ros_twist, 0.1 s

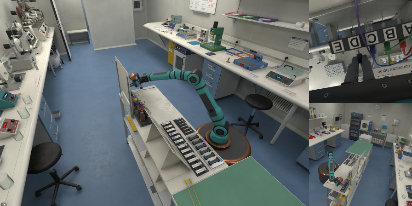R 854 -648 94, 96 7 -26, -7 100 1, 10. Camera 1104 882 981, -28 -76 -59, -94 35 -1

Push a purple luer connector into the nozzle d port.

twist: {linear: {x: 0.000, y: 0.000, z: -0.033}, angular: {x: 0.00, y: 0.00, z: 0.00}}
gripper: {position: 0.000}
